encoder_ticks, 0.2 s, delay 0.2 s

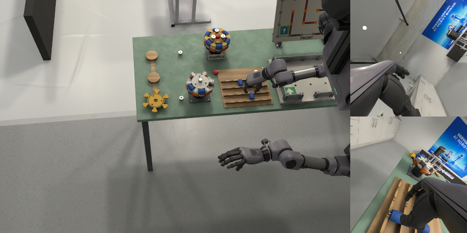R joints -37 3 113 -7 -41 15, 258 -297 872, -1 0 -100, 99 -15 -1, 19, tips 15 23 124, 23 70 125, 5 43 74, -11 40 66, -27 38 59. L joints -18 8 125 159 25 -167, 484 217 1095, 72 25 -65, -69 13 -71, 96, tips 15 12 123, 26 -105 124, 5 -106 125, -16 -106 122, -40 -102 103. Torso joints 632. Base. Camera 781 836 2556, -5 -51 -86, -100 8 1
1631,2079,3337,1974,1580,2213,19,15,23,124,23,70,125,5,43,74,-11,40,66,-27,38,59,1843,2141,3472,3852,2332,147,96,15,12,123,26,-105,124,5,-106,125,-16,-106,122,-40,-102,103,632,0,0,2048

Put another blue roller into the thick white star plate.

1613,2076,3305,1959,1637,2233,19,15,22,124,22,69,125,5,43,74,-12,40,65,-27,38,59,1842,2140,3472,3851,2332,147,96,15,12,123,26,-105,124,5,-106,125,-16,-106,122,-40,-102,103,632,0,0,2048
